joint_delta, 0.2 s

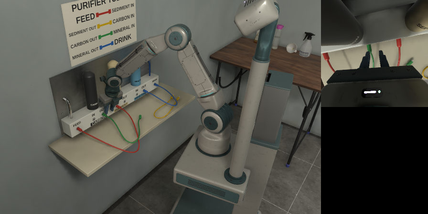R joints 12 29 24 107 -35 35 55, 606 34 93, 29 -10 -95, -34 -94 0, 26. Torso joints 429. Base. Camera -136 1039 928, 34 -76 -55, -91 -42 1

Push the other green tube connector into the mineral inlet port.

R497459464544516512597500 B500500500
